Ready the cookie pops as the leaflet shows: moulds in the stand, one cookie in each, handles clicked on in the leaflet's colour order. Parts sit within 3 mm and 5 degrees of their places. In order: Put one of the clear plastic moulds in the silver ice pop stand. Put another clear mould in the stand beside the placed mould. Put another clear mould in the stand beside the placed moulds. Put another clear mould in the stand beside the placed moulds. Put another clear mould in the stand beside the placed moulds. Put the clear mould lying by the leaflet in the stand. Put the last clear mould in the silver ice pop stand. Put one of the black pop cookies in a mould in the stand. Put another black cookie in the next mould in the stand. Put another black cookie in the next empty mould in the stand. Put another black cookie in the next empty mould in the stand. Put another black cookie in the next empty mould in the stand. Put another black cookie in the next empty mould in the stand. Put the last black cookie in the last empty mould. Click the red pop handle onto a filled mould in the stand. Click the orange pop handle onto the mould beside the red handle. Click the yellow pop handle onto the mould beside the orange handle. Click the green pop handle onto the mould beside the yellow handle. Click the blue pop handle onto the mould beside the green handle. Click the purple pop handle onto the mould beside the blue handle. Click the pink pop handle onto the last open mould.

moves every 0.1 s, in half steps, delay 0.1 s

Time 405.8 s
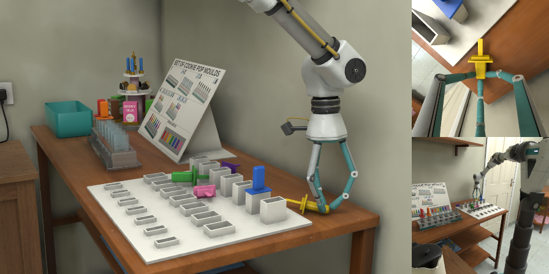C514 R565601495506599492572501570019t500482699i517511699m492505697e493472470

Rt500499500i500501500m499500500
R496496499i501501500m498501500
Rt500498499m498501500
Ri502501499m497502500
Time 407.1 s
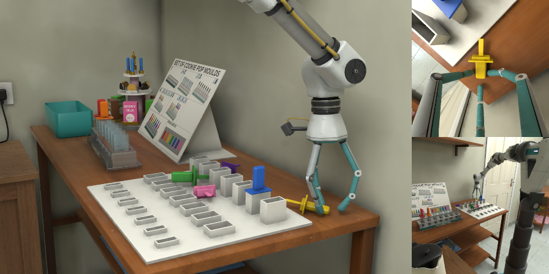C514 R565601495506599492572501570040t500474700i523514699m477513699e493472470

R496456501504500501500
R496448499509502507500
R499452494513504508500
R499466494514504510500
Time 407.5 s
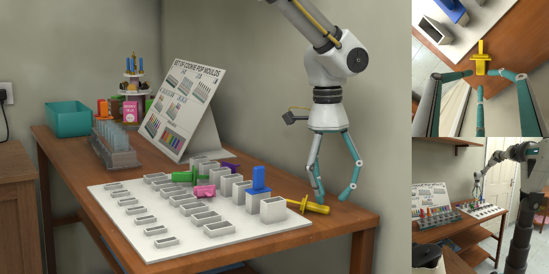C514 R564594495504600495572500569042t500473700i524514699m476514699e494467468

R499480494
hold
hold
hold
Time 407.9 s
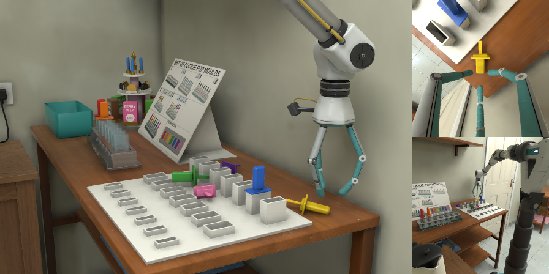C514 R565591495500600500573500568042t500473700i524514699m476514699e494465467

R496500499
R496506499
R496518499
R496530499
R496538499
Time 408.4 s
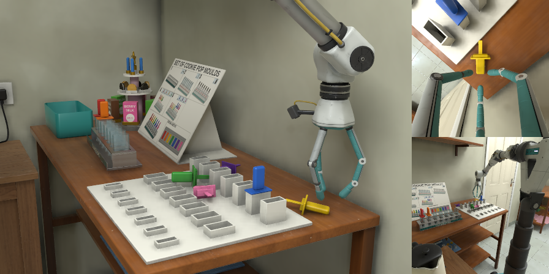C514 R565593495500600500573500568042t500473700i524514699m476514699e494466467

R496540499
R495532497500500500500
R495522497
hold
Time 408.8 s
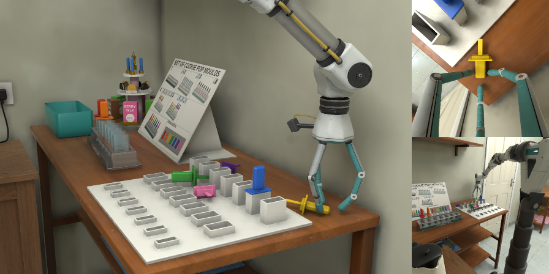C514 R565600495500600500573500568042t500473700i524514699m476514699e493473469

R494502499
R494498499
Rt500503500i498499500m502498500
Rt500505500i496498500m504497500
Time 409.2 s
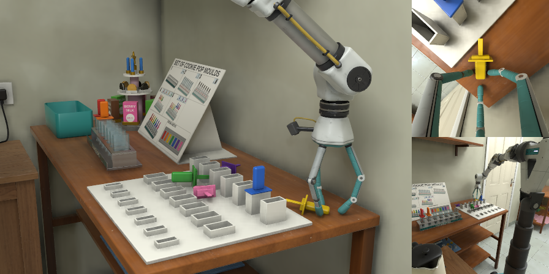C514 R565601495500600500573500568042t500473700i524514699m476514699e493475469

Rt500505500
Rt500505500i496498500m504498500
Rt500504500i496498500m504498500
Rt500502500i498499500m502499500
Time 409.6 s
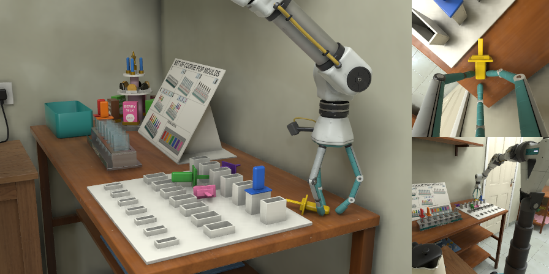C514 R565601495500600500573500568031t500479700i519511699m481511699e493475469

R496494499t500501499
R494486499
R490474500
R486456500500502502500
